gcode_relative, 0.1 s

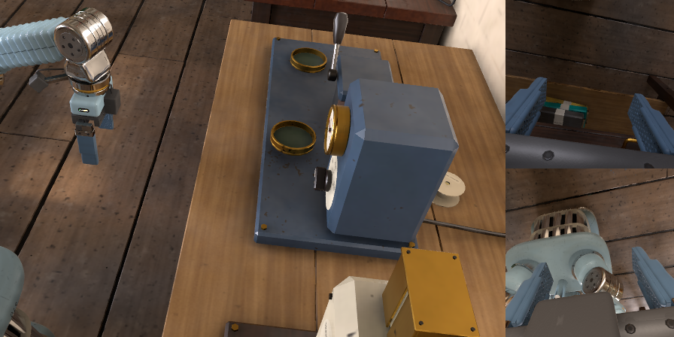R 320 -202 891, 0 0 -100, 0 -100 0, 94. L 425 203 891, 0 0 -100, 0 100 0, 94. Camera 712 -553 1575, 1 73 -68, 99 7 10

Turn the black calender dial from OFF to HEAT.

T2 G91 G1 X6.0 Y-1.3 Z1.5 A1.5 B-2.1 C-1.5 S54.0
